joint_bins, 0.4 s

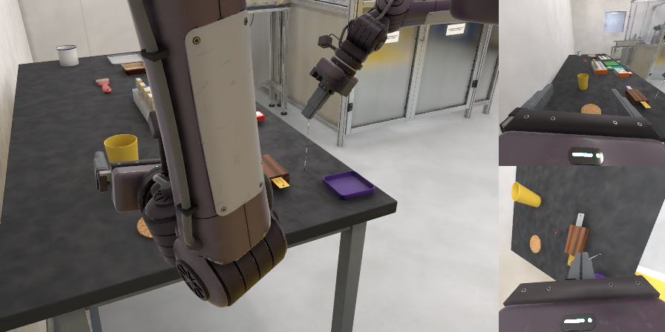R joints 30 37 -53 98 -49 -30 -71, 490 -36 989, 31 47 -82, 10 -88 -47, 2. L joints -51 85 -34 100 75 16 -113, 354 428 1076, 96 -26 -11, -27 -96 -12, 110. Torso joints 930. Camera -158 645 1344, 70 -54 -47, -62 -78 -2

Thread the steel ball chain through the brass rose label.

128 129 128 129 129 129 126 14 128 128 128 128 128 128 128 255 128
